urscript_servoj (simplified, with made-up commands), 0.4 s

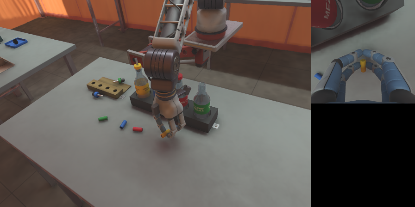R joints 72 57 62 0 61 -58, 515 -692 48, 0 0 -100, 97 -25 0, 0, tips 19 -7 146, 18 7 145, -18 13 147, -18 -14 147. Torso joints 372. Base. Camera 826 -1050 582, -53 53 -66, 77 62 -13
servoj([1.2650, 0.9995, 1.0804, 0.0037, 1.0607, -1.0192])
rq_move(255)
set_thumb([0.019, -0.007, 0.146])
set_index([0.018, 0.007, 0.145])
set_middle([-0.018, 0.013, 0.147])
set_ring([-0.018, -0.014, 0.147])
set_torso([0.372])
set_base([0.000, 0.000, 0.0000])

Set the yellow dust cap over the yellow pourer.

servoj([1.2737, 0.9801, 1.0713, 0.0233, 1.0990, -1.0193])
rq_move(254)
set_thumb([0.019, 0.004, 0.141])
set_index([0.018, -0.008, 0.138])
set_middle([-0.018, -0.007, 0.138])
set_ring([-0.018, 0.005, 0.138])
set_base([0.000, 0.000, 0.0001])
